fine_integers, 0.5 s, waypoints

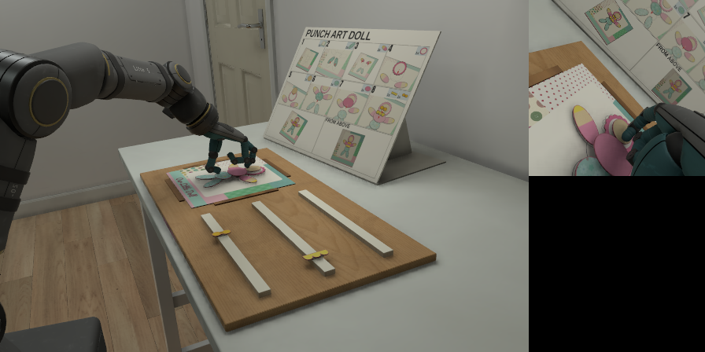R 440 370 806, -1 0 -100, 98 19 -1, 31, tips 13 10 91, 12 72 92, 5 37 62. Camera 334 -497 1129, 18 91 -36, 97 -22 -7
44003,37020,80554,-19970,-24103,133,3150,1289,1008,9065,1240,7162,9156,515,3675,6227

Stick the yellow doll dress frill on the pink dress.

41998,36670,80099,-19803,-23973,555,2987,1302,973,9042,1243,6896,9150,516,3676,6239
